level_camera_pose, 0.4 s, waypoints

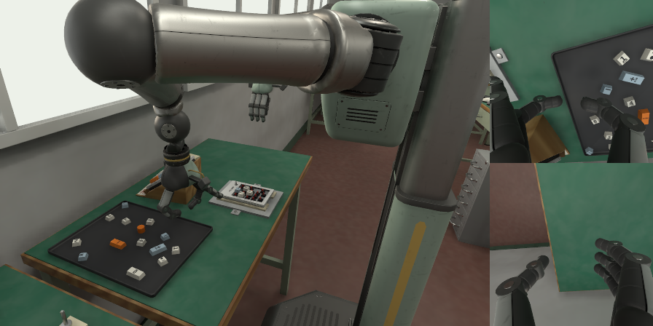R 75 307 1149, 1 100 0, -38 0 -92, 72, tips 0 -45 145, 23 44 147, 0 44 147, -23 44 147. L -141 429 634, 5 100 5, -67 7 -73, 25, tips 0 22 129, 23 -101 131, 0 -20 131, -23 -102 129. Base. Camera 479, 1 41 91, 100 -3 0
R519577537501600500462500408072t500500500i500500500m500500500r500500500 L465607408505600505433507427025t500500500i500500500m500500500r500500500 B500500500

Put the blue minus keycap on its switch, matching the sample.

Rm500500499r500501501 L455612397506600505424508436025t500500501i500497497r500499500
